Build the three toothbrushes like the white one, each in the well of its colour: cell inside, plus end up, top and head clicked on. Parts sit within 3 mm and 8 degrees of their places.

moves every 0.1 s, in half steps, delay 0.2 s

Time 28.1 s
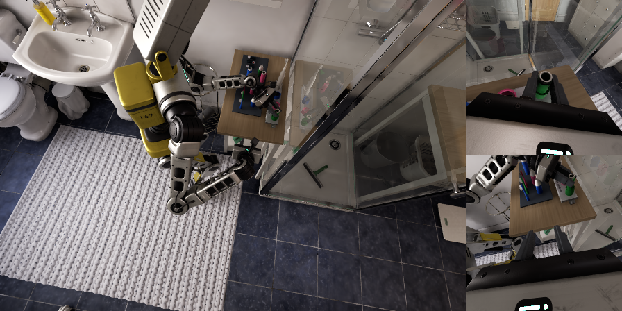C569 R524713352515558580598500481039e454711284 L566729399569549446438500421025e460722439

L498498503
L491482508
L480464519500498500500e491504504
L465452542502486504500e477510503
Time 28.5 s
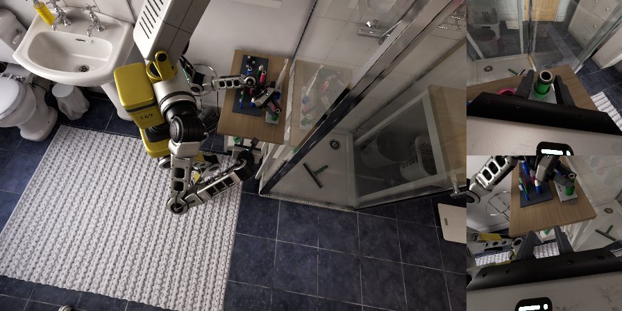C569 R524713352515558580598500481039e454711284 L566729400569549446438500421041e459722439

L453448563503474506500e469514505
L449456577505468507500e466514508
L447468585504466509500e466514508
L447476589504466509500e466512511
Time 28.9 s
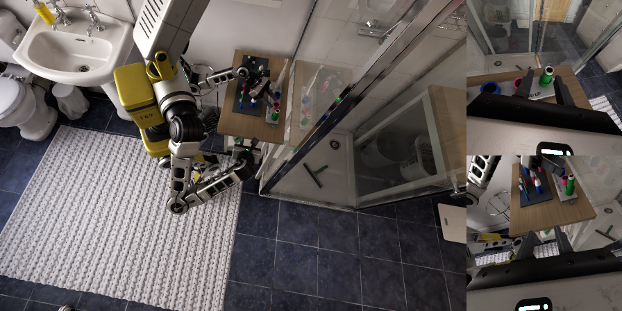C569 R524713352515558580598500481039e454711284 L557719410574552456449500414041e455724440

L446484594504466509500e467510513
L445490595503466511500
L445496595503466511500e465504545
L445500595501466510500e460498574
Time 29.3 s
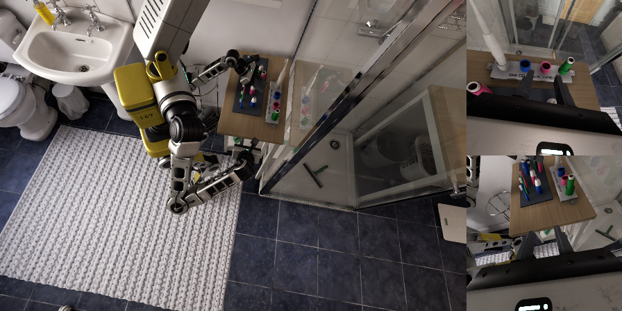C569 R524713352515558580598500481039e454711284 L545714430578558478473500404041e447727442

L445506595501466510500e456492581
L447510596501464510500e455490571
L449514593501466510500e456488558
L456518576500472509500e456488544
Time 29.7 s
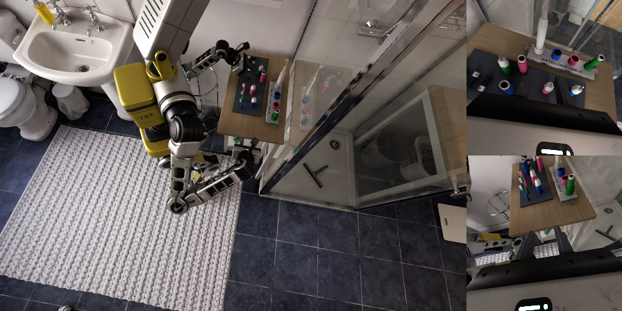C569 R524713352515558580598500481039e454711284 L533714451577564499499500400041e438727456

L466520559499478506500e463488536
L479520536500484504500e470488531
L490516517501492503500e481488529
L496510507e490492517
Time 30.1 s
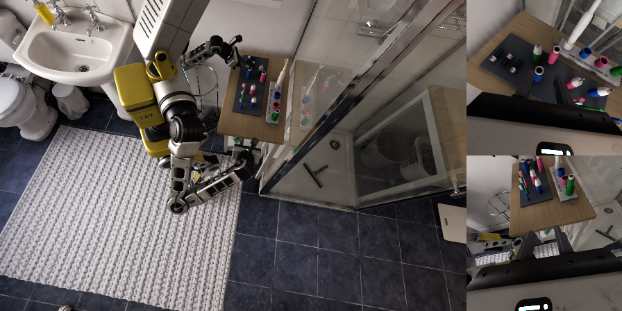C569 R524713352515558580598500481039e454711284 L524718467572568514519500402041e428724466

L499506502499498502500e497498505
hold
L500500500500500500500
hold
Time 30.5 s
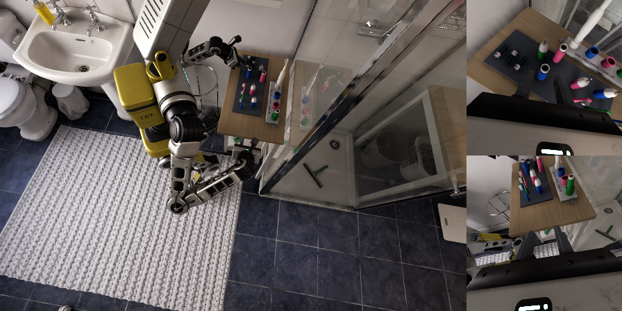C569 R524713352515558580598500481039e454711284 L523720468571569515522500402041e426722470

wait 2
L515516502e503492515
L530534503e504482532
L534540508e507478536
L532538509e509480533
